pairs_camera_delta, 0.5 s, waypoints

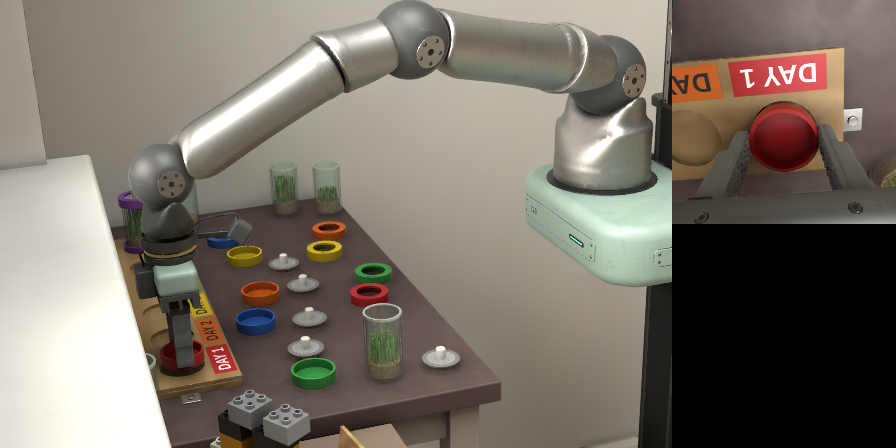R -193 152 1362, 5 93 36, 27 33 -90, 54. Camera 659, -5 -93 -36

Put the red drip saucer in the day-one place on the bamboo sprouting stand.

position x=-3 y=+7 z=+2 rotation rx=+0.0 ry=+0.0 rz=+0.0 grip=-3
